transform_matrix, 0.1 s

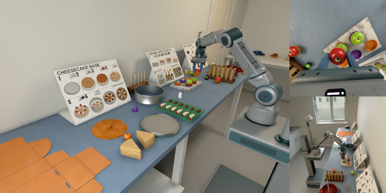R 600 -260 127, -1 0 -100, 53 85 -1, 53. Base. Camera 0 1135 544, 58 -70 -42, -76 -65 3
matrix: -0.850 0.526 -0.010 0.600 0.526 0.850 -0.004 -0.260 0.007 -0.009 -1.000 0.127; gripper: 0.053
base: 0.000 0.000 0.000

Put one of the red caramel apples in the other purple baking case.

matrix: -0.870 0.493 -0.002 0.649 0.493 0.870 -0.003 -0.233 0.000 -0.003 -1.000 0.122; gripper: 0.043
